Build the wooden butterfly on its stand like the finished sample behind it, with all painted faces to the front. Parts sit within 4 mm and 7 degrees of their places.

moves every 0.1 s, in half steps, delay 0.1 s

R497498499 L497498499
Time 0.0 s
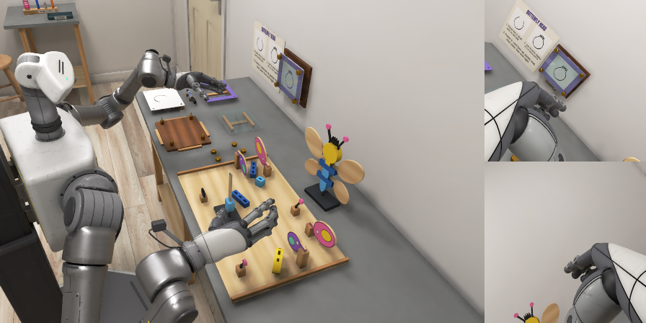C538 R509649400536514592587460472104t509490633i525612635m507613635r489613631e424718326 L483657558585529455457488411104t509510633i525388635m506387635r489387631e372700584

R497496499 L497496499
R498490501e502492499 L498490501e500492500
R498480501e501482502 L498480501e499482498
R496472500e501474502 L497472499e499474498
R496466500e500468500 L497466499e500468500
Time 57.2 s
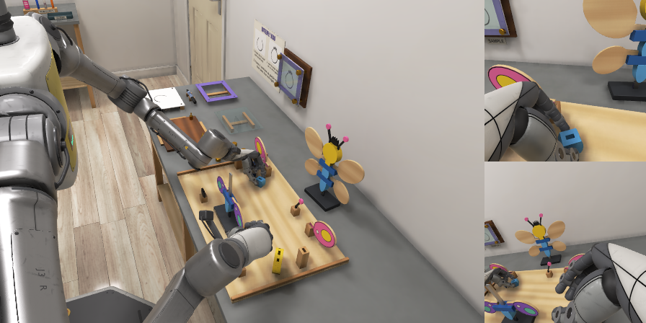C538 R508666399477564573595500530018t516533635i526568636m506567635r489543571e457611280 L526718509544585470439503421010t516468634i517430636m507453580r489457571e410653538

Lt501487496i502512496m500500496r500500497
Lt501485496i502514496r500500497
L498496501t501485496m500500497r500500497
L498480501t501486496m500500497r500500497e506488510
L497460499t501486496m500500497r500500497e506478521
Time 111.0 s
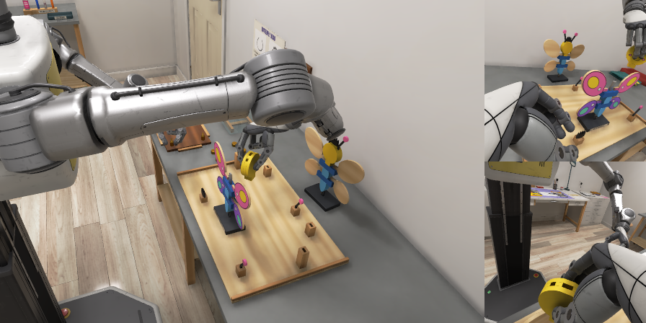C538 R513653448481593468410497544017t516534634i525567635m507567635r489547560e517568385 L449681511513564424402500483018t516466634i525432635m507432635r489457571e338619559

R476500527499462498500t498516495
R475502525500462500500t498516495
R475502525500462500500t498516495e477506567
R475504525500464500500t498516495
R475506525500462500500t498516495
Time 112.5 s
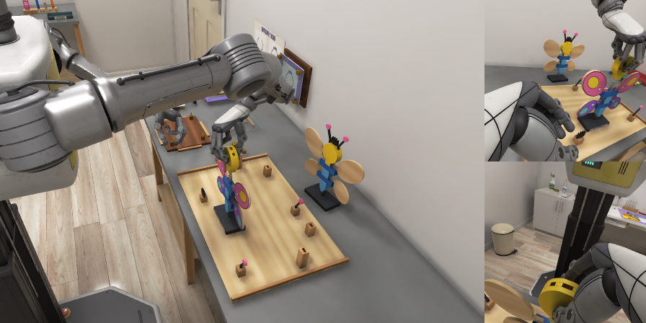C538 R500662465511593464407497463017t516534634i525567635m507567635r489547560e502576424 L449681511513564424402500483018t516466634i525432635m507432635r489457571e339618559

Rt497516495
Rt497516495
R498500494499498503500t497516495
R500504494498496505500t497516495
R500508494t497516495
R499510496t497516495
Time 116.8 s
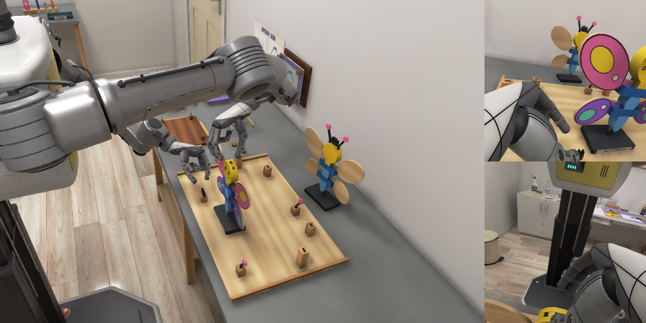C538 R499658463503591459402495480035t514525634i525576635m507576635r489544571e505576419 L475705492535564431409505458014t515471634i517429635m506453580r489457571e359647550

R495488465494536500500 Lt500498501
R496490467494536500500 Lt499500500i500499500r500500501
R498492467494536500500 Lt500492498i501509498m500500498r500500498
R499494464496536500500 Lt500498500i500499500m500501500r500500499
R498494462496536500500 Lt500496500i500501500
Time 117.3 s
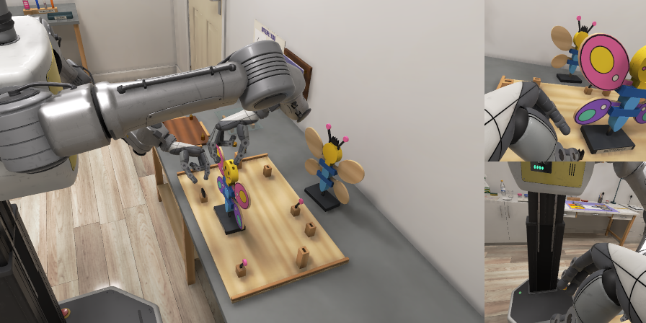C538 R497656454489589455401495514035t514525634i525576635m507576635r489544572e512572405 L475705492535564432409505458009t516468634i517434634m506453580r489457571e359647550

R498496462494536502500 L499498496t499502501i499495501m500500501r500500501
R497498465495536504500 Li499497501
R499498464494536502500
R498498462494536502500
R498498462495536504500 Lt500501500
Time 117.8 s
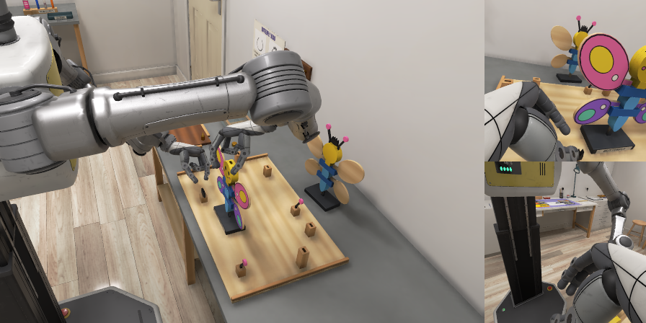C538 R496655445473586457412496548035t514525634i525576635m507576635r489544572e517570387 L475705492535564431409505458009t516467634i516431635m507453580r489457571e359647550

R498498462495536504500e506494439
R498500462495536504500
R498500467497532503500
R498500479498518501500
hold
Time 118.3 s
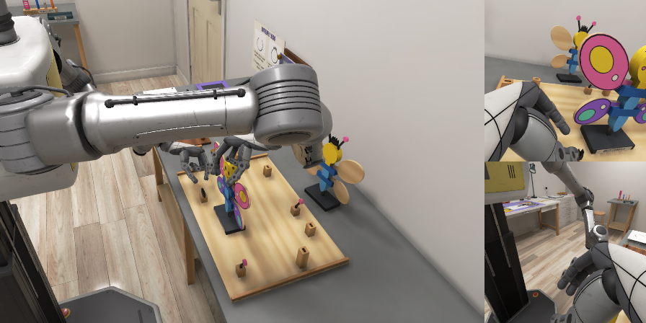C538 R495655436457583465433496574035t514525634i525576635m507576635r489544572e519568369 L475705492535564432409505458010t515468634i516431635m507453580r489457571e359647550

hold
hold
hold
R497498482499516503500
R497498465497530503500
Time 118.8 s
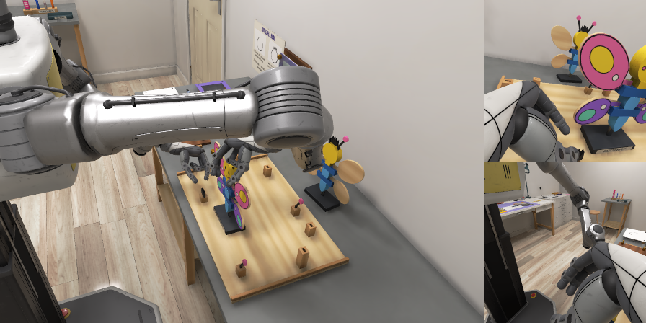C538 R495655435456583465435497576035t514525634i525576635m507576635r489544572e519567368 L475705492535564432409505458010t515468634i516431635m507453580r489457571e359647550

R496500458498536505500
R496500458498536505500
R497500460498536505500
R496500463498536505500
R497502465498536505500
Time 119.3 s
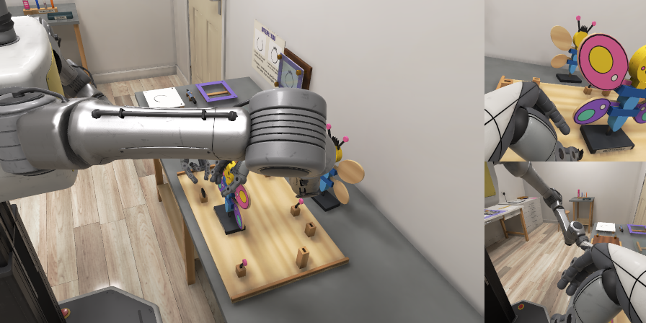C538 R494655426443580480462497592035t514525634i525576635m507576635r489544572e516567348 L475705492535564432409505458010t515468634i516431635m507453580r489457571e359647550

R496506467498536505500
R496510467498536507500
R497516471500536506500
R497522475501536504500
R496526478502536506500
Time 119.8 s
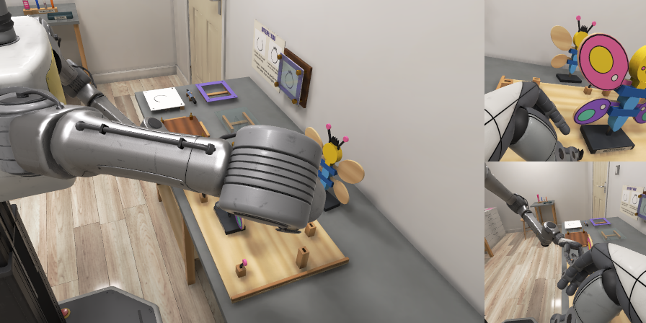C538 R494658418435576500496497600035t514525634i525576635m507576635r489544572e510569329 L475705492535564432409505458010t515468634i516431635m507453580r489457571e359647550

R496528480502536506500
R496530480502536506500
R496530480502536506500
R495530481502536506500
R493530483502536506500
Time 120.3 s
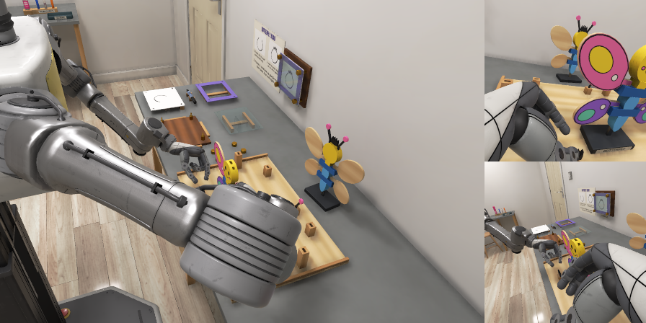C538 R493666414435572523530496595035t514525634i525576635m507576635r489544572e502579312 L475705492535564432409505458010t515468634i516431635m507453580r489457571e359647550

R493530483502538506500
R495530481502538506500
R493530481504536505500
R493528483504536505500
R493528483501534504500
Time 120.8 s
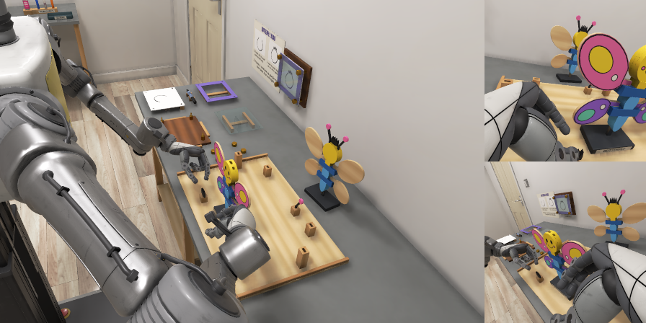C538 R492674410443568546561498579035t514525634i525576635m507576635r489544572e487594296 L475705492535564432409505458010t515468634i516431635m507453580r489457571e359647550

R494526485501532504500
R495524487503530503500
R496518491503524503500
R496512495501516502500
R497506499500508500500
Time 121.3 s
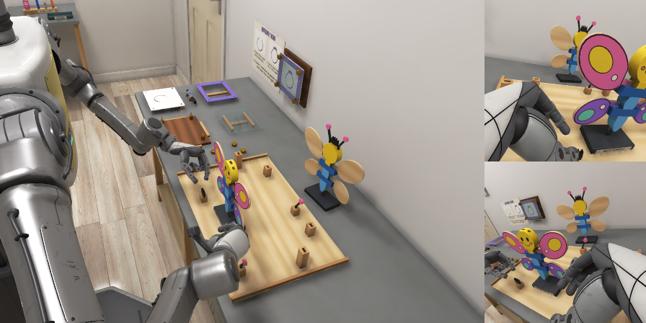C538 R492681406455565561581500559035t514525634i525576635m507576635r489544572e466614285 L475704492535564432409505458010t515468634i516431635m507453580r489457571e360647550

hold
hold
hold
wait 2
R498498501
R497498503 L496500501
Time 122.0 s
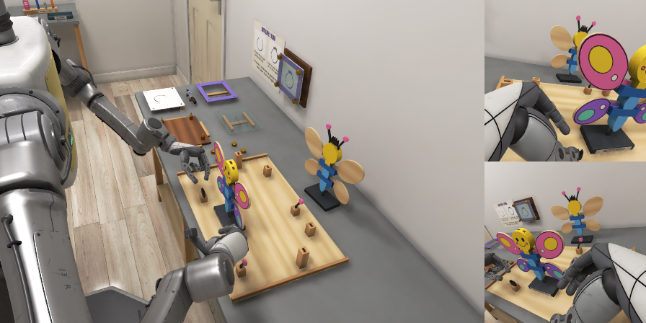C538 R492682406457565563583500556035t514525634i525576635m507576635r489544572e463617285 L475705492535564432409505458010t515468634i516431635m507453580r489457571e360647550

hold
R498498501 L498498501
hold
hold
L503512492
L507524486
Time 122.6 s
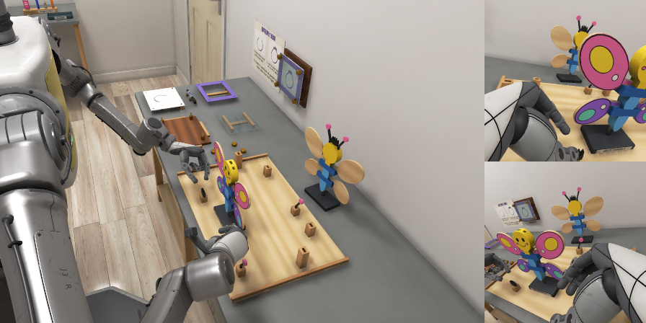C538 R492682407457565563583500556035t514525634i525576635m507576635r489544572e463617285 L475705492535564432409505458010t515468634i516431635m507453580r489457571e359647550

L508530482
L509530484501500502500
L507528484
L506522487
L502512493
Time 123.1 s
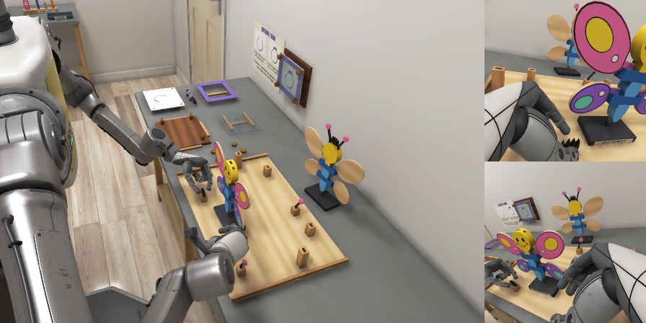C538 R492682407457565563583500556035t514525634i525576635m507576635r489544572e463617285 L477713488534564432409504459010t515468634i516431635m507453580r489457571e362654544

hold
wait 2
Lt500497500i500503500
Lt501496500i501505500
Lt501496500i501505500
Lt501496500i501505500
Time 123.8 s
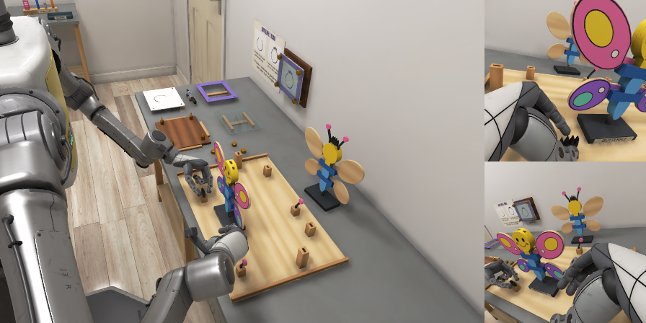C538 R492682407457565563583500556035t514525634i525576635m507576635r489544572e463617285 L478714487534564432409504458006t516466634i517434636m507453580r489457571e362655543

Li500505500
Lt500497500i500505500
Lt500497500i500505500
Lt501496500i501505500
Lt500499500i500503499
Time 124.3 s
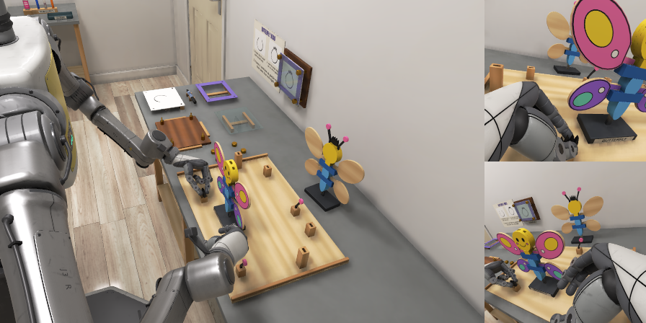C538 R492682407457565563583500556035t514525634i525576635m507576635r489544572e463617285 L478714487534564432409504458000t517462634i517441636m507453580r489457571e362655543

Lt500494498i501507497m500500498r500500498
Lt501489496i502511495m500500496r500500497
Lt502485495i502509496r500500497
L497492499t502485495i502508496m500500497r500500497
L497476499t501487496i501507496m500500497r500500497
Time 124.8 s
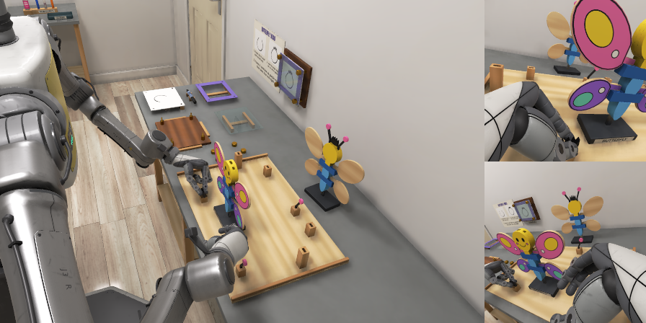C538 R492682407457565563583500556035t514525634i525576635m507576635r489544572e463617285 L478714487534564432409504458000t516462634i518445635m507453577r489457569e362655543

L498464501t502487496m500500497r500500497
L498458501t501486495i501509495m500500497r500500497
L495448498t501488496m500500497r500499497e515456539
L487434494e516442547
L479418491t501490497i502512496m500500497r500499497e513432549
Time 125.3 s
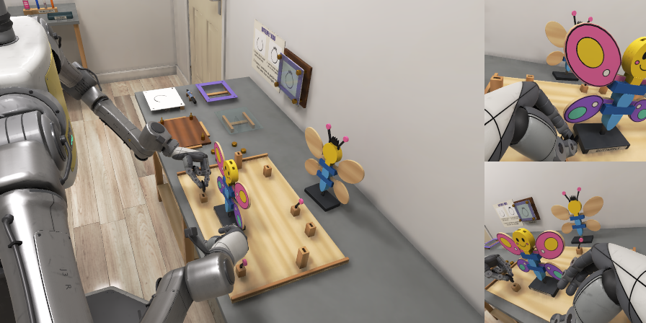C538 R492682407457565563583500556035t514525634i525576635m507576635r489544572e463617285 L477704487535564432409505458000t517459634i518442635m507453572r489456564e365647551

L471408488e508426548
L471404486t501490497m500499497r500499498
L474400484t501489496r500498499
L489402478
L512406470498502501500e551446527
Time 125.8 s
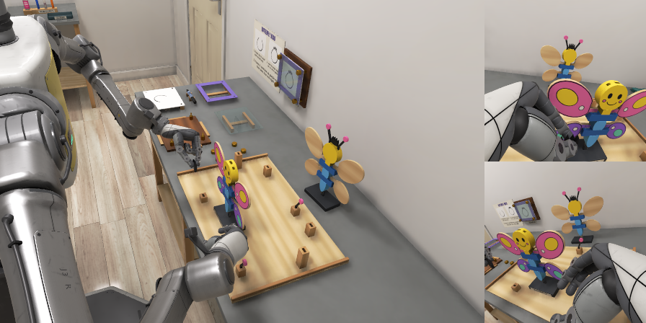C538 R492682407457565563583500556035t514525634i525576635m507576635r489544572e463617285 L471680484535565432409505458000t517460634i518443635m507452568r489454560e367628563

L537418464e578460519
L559434459e597480505
L574448458e607492494
L580456458e609496487
L577460461e602494481
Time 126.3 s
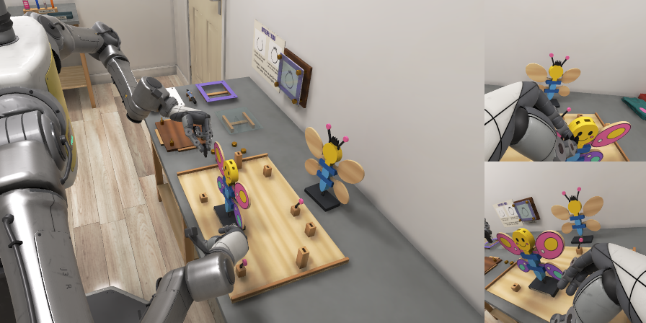C538 R492682407457565563583500556035t514525634i525576635m507576635r489544572e463618285 L483659474534564431409504459000t517460634i518443635m507452568r489453560e388619566

L568466465500498500500e591492479
L552482473
L528504485
L510514494
hold
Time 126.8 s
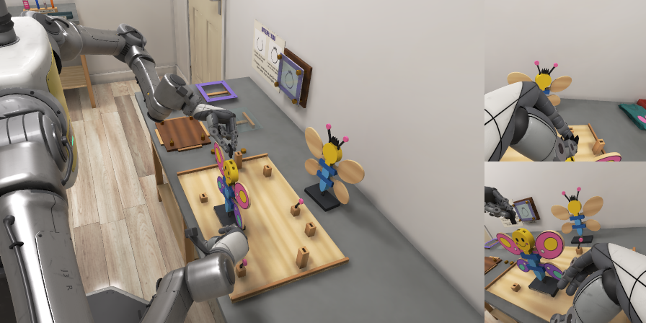C538 R492682406457565563583500556035t514525634i525576635m507576635r489544572e463617285 L500654466534564431409503458000t517460634i518443635m507452568r489453560e409619561

hold
L498498501500500500500
hold
L498500501
hold
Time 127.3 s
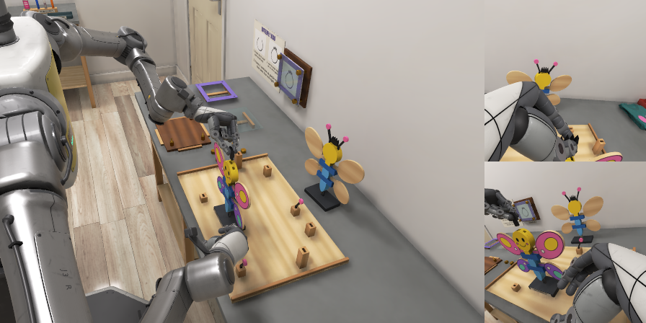C538 R492682406457565563583500556035t514525634i525576635m507576635r489544572e463617285 L500655465534564431409503458000t517460634i518443635m507452568r489453560e409620561

L496498501
L496498501
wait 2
L496506501499498503500
L496512501498494507500
L498512501
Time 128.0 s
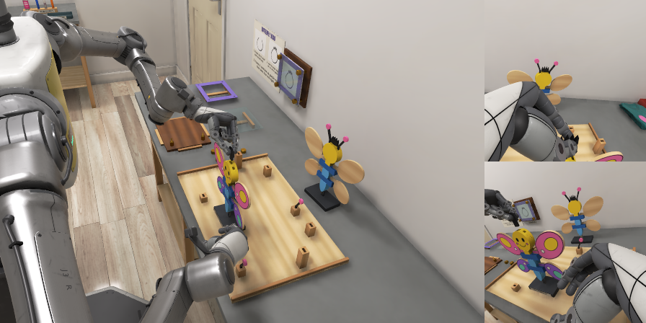C538 R492682406457565563583500556035t514525634i525576635m507576635r489544572e463617285 L500656465534564431409502458000t517460634i518443635m507452568r489453560e409621561

L498508501
L498508501
L497508499
L496506500
hold
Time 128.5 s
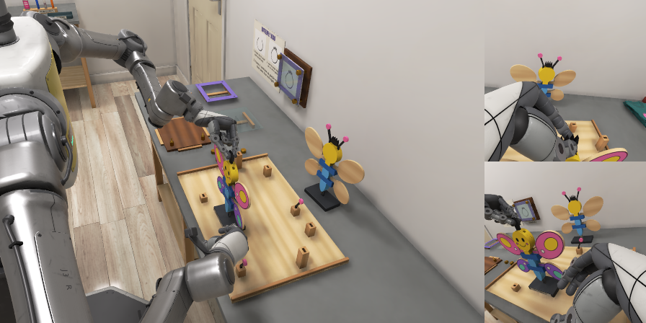C538 R492682406457565563583500556035t514525634i525576635m507576635r489544572e463617285 L500659465534565432410500456000t517460634i518443635m507452568r489453560e409623560

L498498501
hold
hold
hold
hold
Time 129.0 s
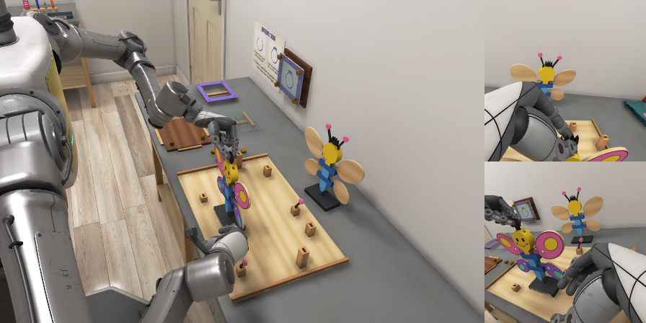C538 R492682406457565563583500556035t514525634i525576635m507576635r489544572e463617285 L500659465534565432410500456000t517460634i518443635m507452568r489453560e409623560

hold
hold
L497500499502500499500
L497506499504500499500
L497510499
L497512499
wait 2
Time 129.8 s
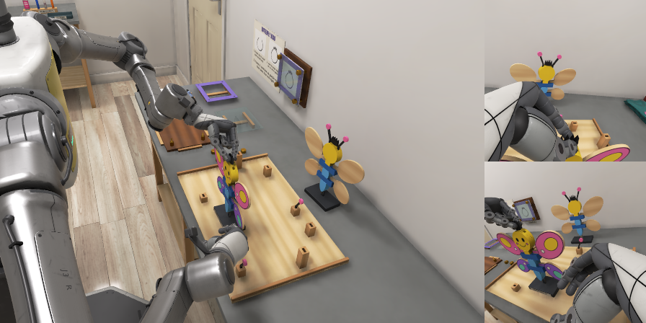C538 R492682406457565563583500556035t514525634i525576635m507576635r489544572e463617285 L500662465534566433410501456000t517460634i518443635m507452568r489453560e409625559

hold
hold
Rt499497501i499506502m499496498
Rt497486502i497517503m498482485
Rt496477501i495524501m499475467
Rt496474499i495527497m501478454
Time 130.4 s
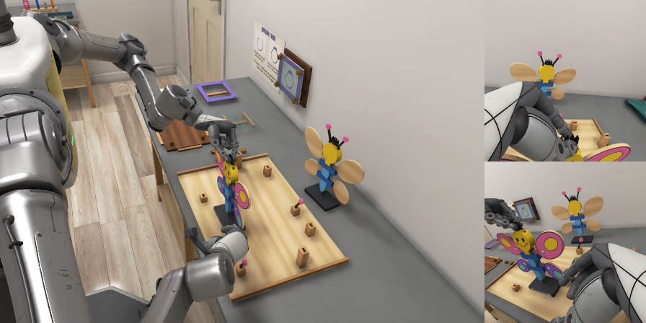C538 R492682406457565563583500556043t513516636i523589638m505562625r489544572e463617285 L500662465534566433410501456000t517460634i518443635m507452568r489453560e409625559

Rt497478497i494519496
Rm501497484
Rm500500494
Rm500501496
Rm500501497
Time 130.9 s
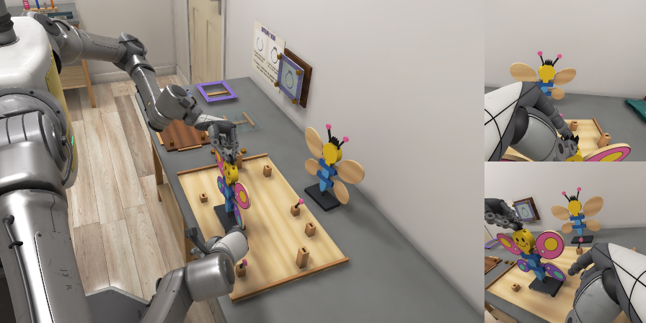C538 R492682406457565563583500556073t509490633i517612634m507546582r489544572e463617285 L500662465534566433410501456000t517460634i518443635m507452568r489453560e409625559

hold
hold
R511500511502502499500t501506501i500492502 Lt500494498i501507497
R527504524502504499500t502509501i500489501 Lt500499500i500501500
R543508539500504500500t502511501i500487501 Lt500501500i500499500
R558510550500506500500t502510500i500489500 L499500503
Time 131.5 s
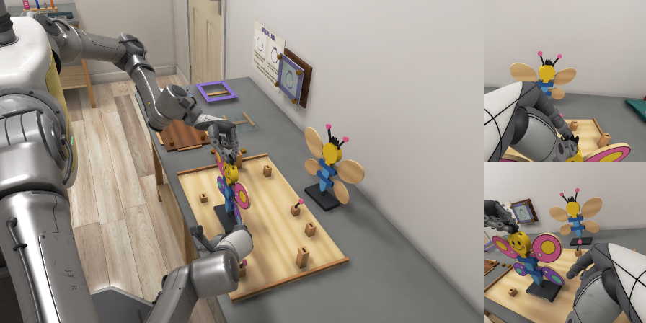C538 R496683410458564564584500555061t510497634i517602636m507547580r489544572e465620287 L500662465534566433410501456000t517461634i518442636m507452568r489453560e409625559

R568510557501506497500t502510500i500490500 Lt500501500i500499500
R571510560501508497500t502510500i500490500 L497496503i500499500
R574512561501508497500t502510500i500490500 L492482507t499504500i499496500e497480510
R574512561501508497500t502510500i500489500 L487468516t499506500i499491500m500500502r500502504e492466518
R574512561501508497500t502510500i500489500 L480458525500502500500i499492500m500501508r500503507e480456525
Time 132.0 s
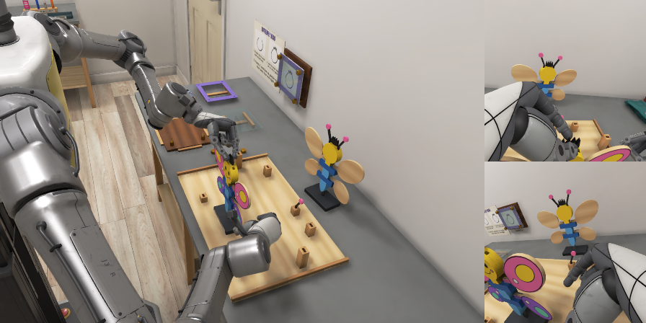C538 R516686426462563567586498550037t512513634i517585636m507547580r489544572e478630301 L500659466534566433410501456003t516464634i517439635m507452568r489453560e408623560

R572512562499508498500t501508500i499489500 L470452533m500501505r500503507e467448530
R572512564501508497500t501507500i499495500 L446462538499506498500t500499500m500503505r500501506e440446534
R572512562501510497500t501508500i500495500 L426478540499510498500m500502504r500500504e415452536
R572512562501510497500t501509500i500495500 L422490542498514501500m500501504
R574512561501510497500t500502500i501492499m500500499r500500499 L430502541498514501500
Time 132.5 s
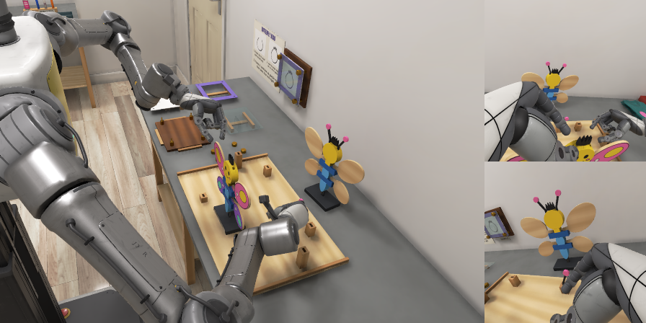C538 R537690444467563571590497544018t515526634i516573636m507547580r489544572e490636320 L486651476531566431408502461007t516467634i517432636m507455577r489457570e395610568

R575512561501508497500i500498500m499500500r500499500 L436530540498514501500m500499502r500500501
R573514559500508500500t500501500m500500501 L441556542498514501500
R562518555500508500500t500504499i500498499m500500501 L441566542498512501500
R548522546499508498500t501510498i501491497m500500497r500501498 L441568542498512501500m500499501
R527524530t500502500i499501500m500500499r500501500 L441568542498512501500
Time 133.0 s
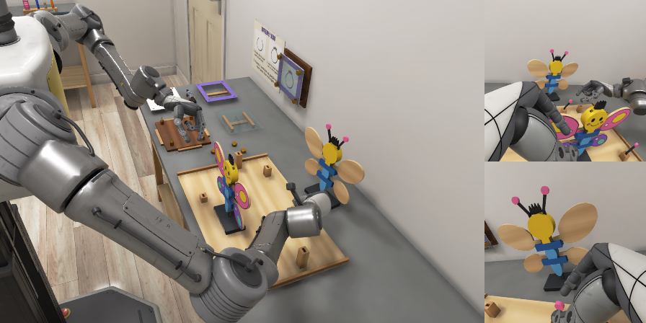C538 R556695461472562573592497539010t515531634i517568635m507547580r489543571e500638342 L469663488522565427404501472007t516466634i517432636m507454579r489457571e370607570

R508524516t500501500i500500501 L441566541498512501500
R500514504t499497501i499505501m500500502r500500501 L447558536500510500500
R497504499 L456548530500508500500
L468536521498506501500
L480524514500504500500
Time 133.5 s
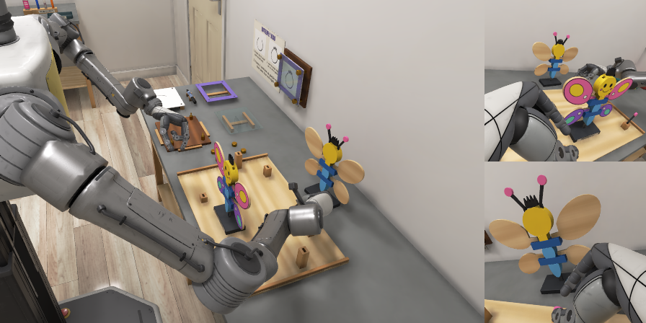C538 R559699464473563573593496537010t515532634i516569635m507547580r489544571e500641350 L455679499515564425402500481007t516466634i517432636m507453580r489457571e351614565

L491512506
L497502499
R499498496502500499500
hold
hold
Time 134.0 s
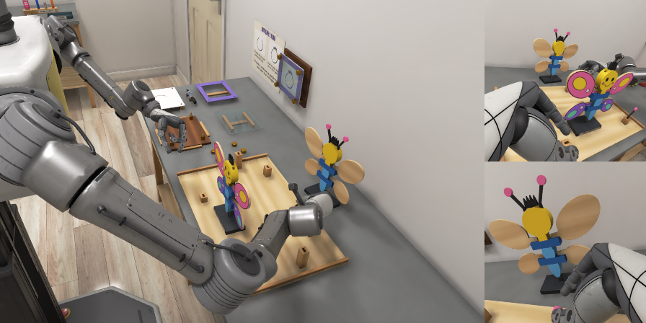C538 R559699464473562574593496537010t515531634i516569635m507547581r489544571e500641350 L453681500514564425402501482007t516466634i517432636m507453580r489457571e348616564

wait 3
R499498496 L500498496
hold
hold
R499498498
hold
R496504501
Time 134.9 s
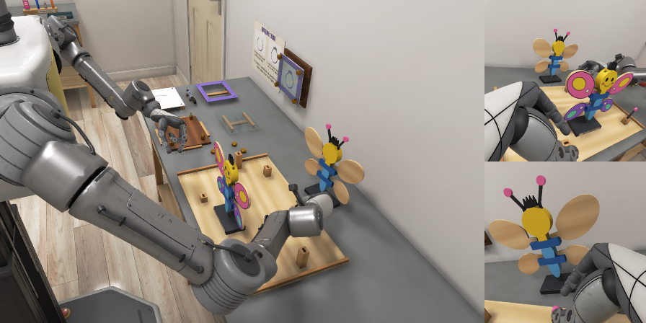C538 R559699464473562574593495537010t515531634i516569635m507547581r489544571e500641350 L454681500514564425402501482007t516466634i517432636m507453580r489457571e349616564

R495516509498502501500
R493524514
R493524516
R495516510
R497506503
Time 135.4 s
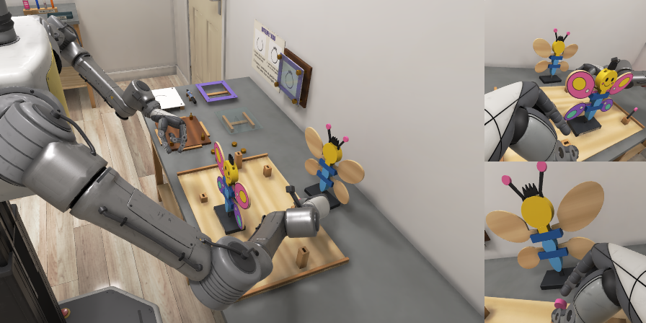C538 R558704467474563573593496537010t515531634i516569635m507547581r489544571e498644354 L454681500514564425402501482007t516466634i517432636m507453580r489457571e349615564

hold
hold
R497498497501500502500t500502500
Rt501505500i500497500
hold
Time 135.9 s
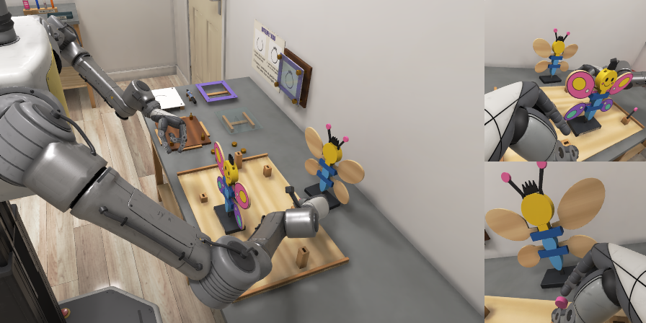C538 R558705467473562573593497537009t516532634i516569635m507547581r489544571e498645355 L454681500514564425402501482007t516466634i517432636m507453580r489457571e348615564

Rt500504500i500497500
Rt500503500i500497500
Rt500503500i500497500
Rt500504500i500497500
Ri500496500
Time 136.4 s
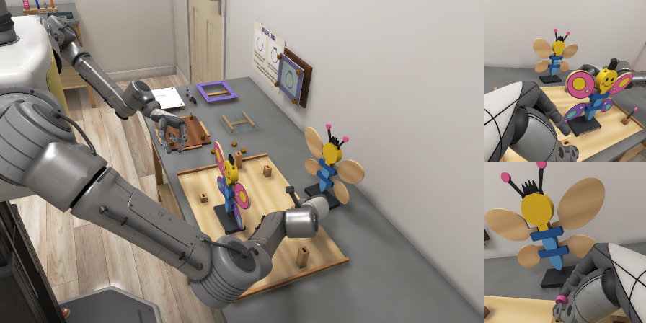C538 R558705467473562573593497537001t517539634i517564635m507547580r489544571e498645354 L454681500514564425402501482007t516466634i517432636m507453580r489457571e349616564

R499498498t500504500
Rt500499500i501496500
Ri501496500
Rt500503499i500499500
Rt501510497i500496498m500500498r500500499
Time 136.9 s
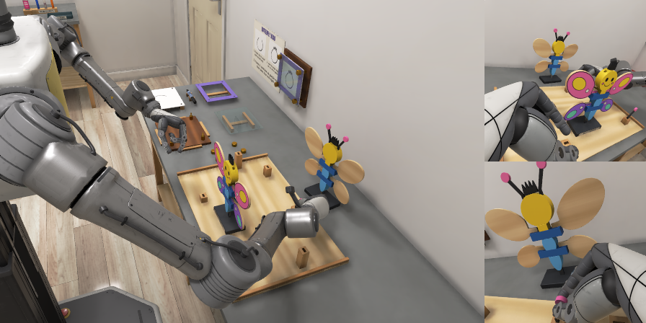C538 R558705467473562573593497537000t516538635i518559636m507547580r489544571e498644355 L454681500514564425402501482007t516466634i517432636m507453580r489457571e349616564

Rt502515496i501491496m500500496r500500497
R497494499t501516495i502487495
R499480498t501515495m500500497r500500497
R499466498t501514495m500500497r500500497
R499456498t501514495m500500497r500500497
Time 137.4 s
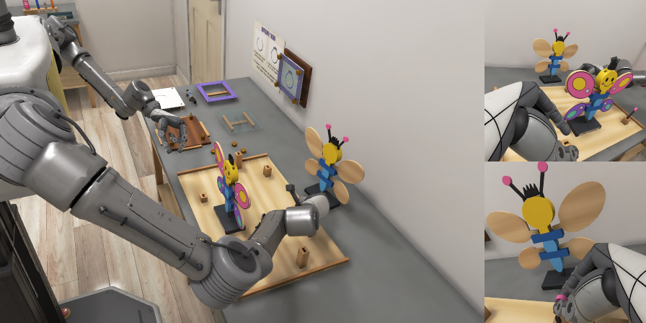C538 R558702468473562573593497536000t517542634i517560635m507547576r489544568e499644354 L454681500514564425402501482007t516466634i517432636m507453580r489457571e349616564

R497450497t501513495m500500497r500500497
R487434494t501513495m500500497r500501497
R479418489t501513496m500500497r500501497e508474460
R471404486500500500500t501513496m500500497r500501497e510466455
R464398486t501513496m500500497e510462455
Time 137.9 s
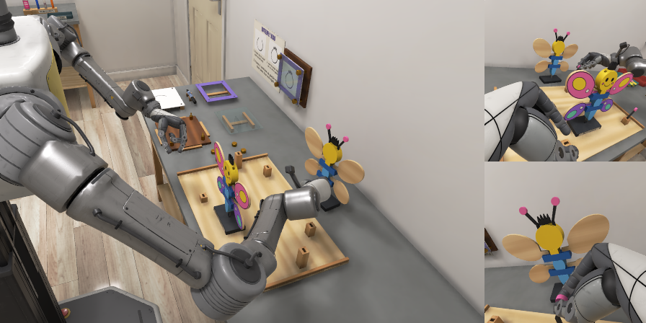C538 R555685466474563573593497536000t517542634i517560635m507548571r489545563e500640346 L454681500514564425402501482007t516466634i517432636m507453580r489457571e348616564

R457400485500500500500t501514495m500501497r500501498e509462458
R450404483t501514495e507464458
R439414481t501514495r500501499
R425424480498500501500t501513495
R413438476t501513495
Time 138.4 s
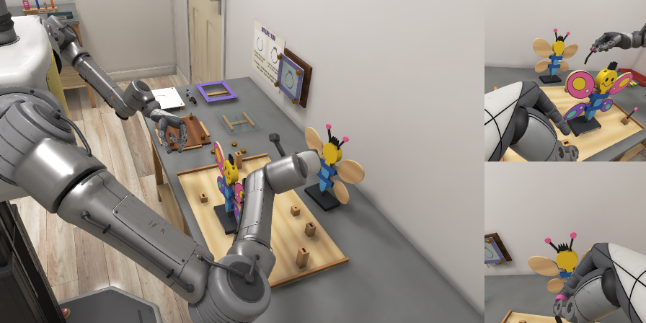C538 R541659462475563573594496535000t517542634i517560635m507549568r489546560e501631333 L454681500514564425402501482007t516466634i517432636m507453580r489457571e348616564

R404450475t501513496
R400458475t501513496e483500468
R400464475t501513496e483500474
R407468477498498501500t501514495e486504480
R417476481t501514495e489506487
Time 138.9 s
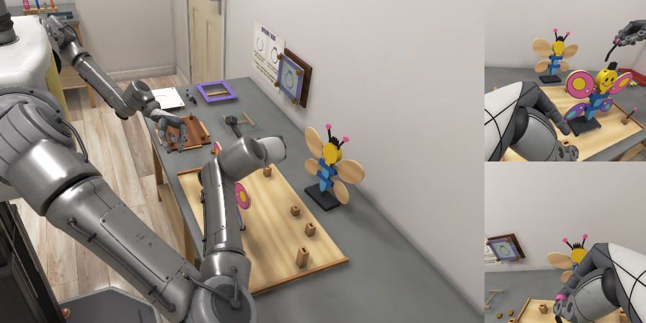C538 R516646455476564573594496534000t517542634i517560635m507549568r489546560e496632323 L454681500514564425402501482007t516466634i517432636m507453580r489457571e349616564

R444496488t501513495
R469514493t501513495
R486514497t501513496
Rt501513496
Rt501513496
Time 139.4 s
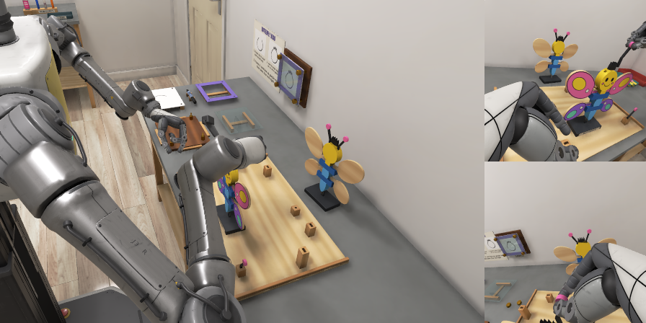C538 R505646453475565572594497535000t517542634i517560635m507549568r489546560e492635321 L454681500514564425402500482007t516466634i517432636m507453580r489457571e349616564

Rt501513495
R497502499t501513495
R494508500502502499500t501513495
R491512499503504497500t501513496
R494512500t501513496
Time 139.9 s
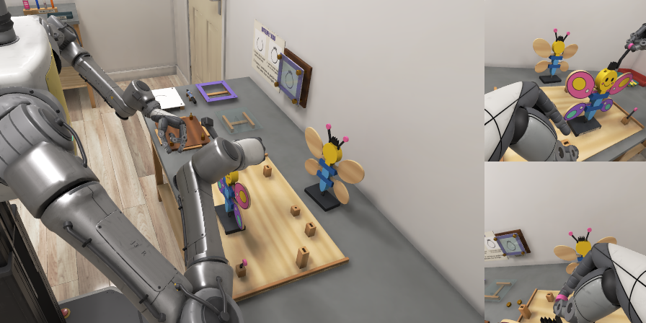C538 R505648453476564573594496534000t517542634i517560635m507549568r489546560e491637321 L454681500514564425402501482007t516466634i517432636m507453580r489457571e349616564

R494512502t501513496
R496510500t501513495
R499508498t501513495
Rt501513496
R499502498t501513496
